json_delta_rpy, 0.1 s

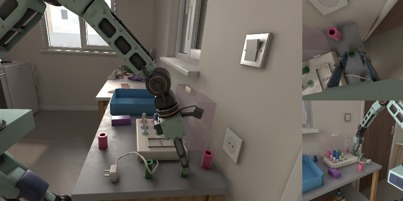R 665 -40 60, 36 -1 -93, -7 -100 -1, 41. Base. Camera 504 -469 415, 9 94 -32, 100 -8 5

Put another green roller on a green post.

{"arm": {"position": {"x": 0.8, "y": 0.4, "z": -0.1}, "rotation": {"roll": 0.0, "pitch": 0.0, "yaw": 0.2}, "grip": 0.14}}
